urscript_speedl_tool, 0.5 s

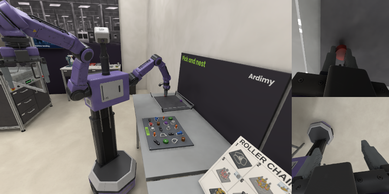R -433 146 480, 0 100 0, -71 0 -70, 94. L 249 591 1484, 0 100 0, 19 0 -98, 22. Base. Camera 1515, 1 39 92, 100 -1 0

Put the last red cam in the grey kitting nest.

speedl(in_tool([0.000, 0.000, 0.000, 0.00, 0.00, 0.00]), a=5) # right
rq_move(0) # right
speedl(in_tool([-0.058, 0.229, -0.060, 0.00, -0.01, -0.15]), a=5) # left
rq_move(255) # left
set_base([0.000, 0.000, 0.000])
